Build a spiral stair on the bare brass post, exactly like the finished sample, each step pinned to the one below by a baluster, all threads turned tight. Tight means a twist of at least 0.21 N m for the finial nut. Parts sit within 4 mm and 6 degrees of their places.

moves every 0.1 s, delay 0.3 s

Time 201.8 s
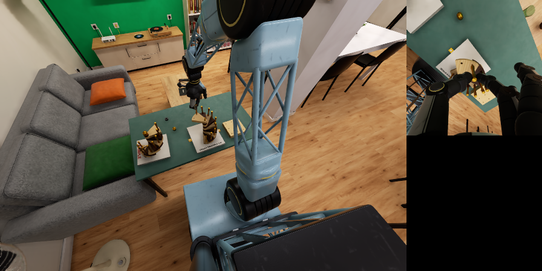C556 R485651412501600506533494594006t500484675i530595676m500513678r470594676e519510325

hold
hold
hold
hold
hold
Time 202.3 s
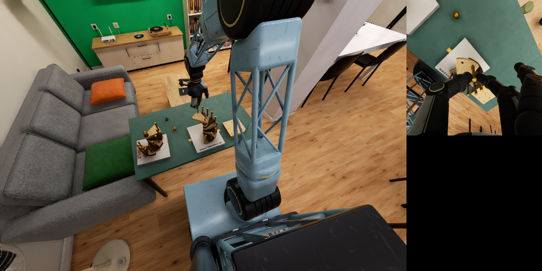C556 R487651414501600506536494593006t500484675i530595676m500513678r470594676e520510326

hold
hold
Rt500515494m500470484
hold
hold
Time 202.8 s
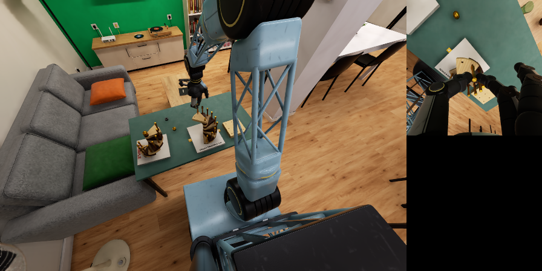C556 R487651414501600506536494593006t500484675i530595676m500513678r470594676e520510326

hold
hold
hold
hold
hold
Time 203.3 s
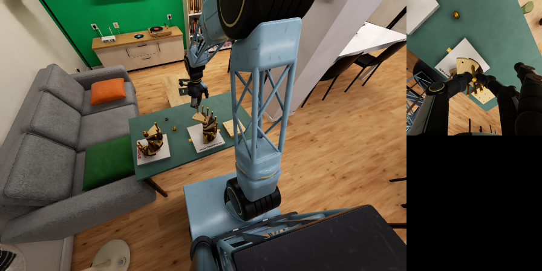C556 R487651414501600506536494593006t500484675i530595676m500512677r470594676e520510326

hold
hold
hold
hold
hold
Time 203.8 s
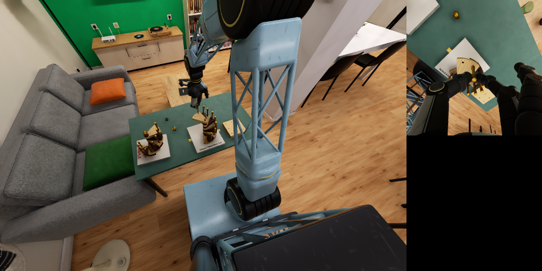C556 R487651414501600506536494593006t500484675i530595676m500512677r470594676e520510326

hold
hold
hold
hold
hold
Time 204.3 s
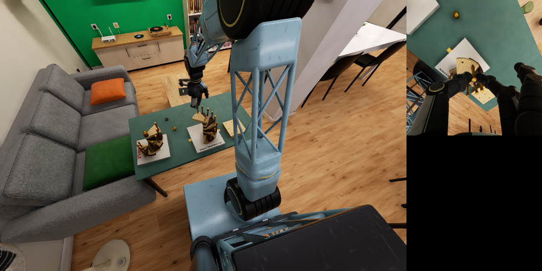C556 R487651414501600506536494593006t500484675i530595676m500512677r470594676e520510326

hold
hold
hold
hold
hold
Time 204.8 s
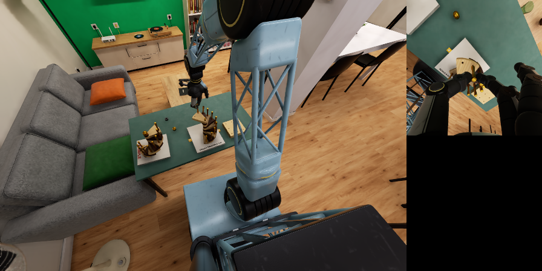C556 R487651414501600506536494593006t500484675i530595676m500512677r470594676e520510326

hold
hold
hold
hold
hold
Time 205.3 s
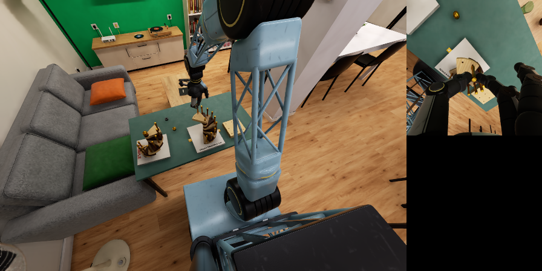C556 R487651414501600506536494593006t500484675i530595676m500512677r470594676e520510326

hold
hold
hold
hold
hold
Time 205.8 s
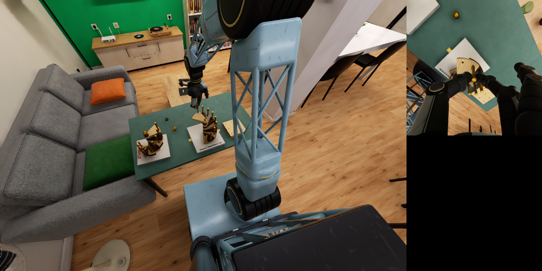C556 R487651414501600506536494593006t500484675i530595676m500512677r470594676e520510326

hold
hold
R500502500
R500504500
hold
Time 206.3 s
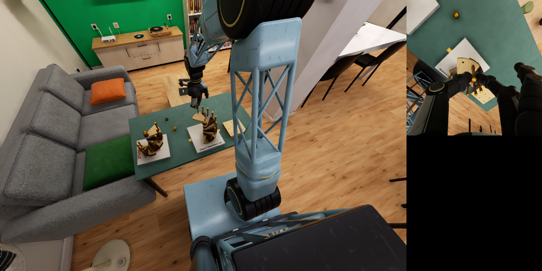C556 R487651414501600506536494593006t500484675i530595676m500512677r470594676e520510326

R500502500
hold
R500501500
R500501500
hold
